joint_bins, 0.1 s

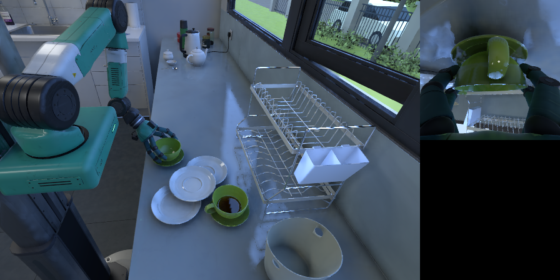R joints -76 67 131 -102 46 116, 304 243 48, 66 -25 -71, 35 93 0, 104, tips 18 -60 147, 18 60 147, -18 62 147, -18 -63 146. Torso joints 897. Camera 364 -480 648, 13 78 -61, 99 -14 4

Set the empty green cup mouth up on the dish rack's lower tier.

128 128 128 128 128 128 195 128 129 128 128 126 128 128 128 128 128 128 128 128
